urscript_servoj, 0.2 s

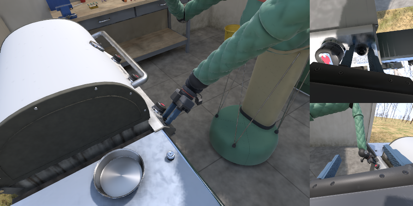R joints 4 55 17 141 -59 52 -49, 495 -252 1246, 27 96 -7, 92 -23 32, 110. L joints 112 20 -147 116 -155 57 -67, 788 99 884, 77 0 -64, 22 94 27, 35. Torso joints 699. Camera 1035 540 1456, -30 -66 -69, -87 49 -9
servoj([0.0678, 0.9605, 0.3012, 2.4682, -1.0241, 0.9057, -0.8578]) # right
rq_move(0) # right
servoj([1.9598, 0.3412, -2.5601, 2.0323, -2.7101, 1.0025, -1.1651]) # left
rq_move(174) # left
set_torso([0.699])

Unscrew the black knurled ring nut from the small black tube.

servoj([0.0697, 0.9616, 0.2983, 2.4686, -1.0252, 0.9044, -0.8568]) # right
servoj([1.9595, 0.3446, -2.5606, 2.0331, -2.7119, 0.9983, -1.1646]) # left
rq_move(250) # left
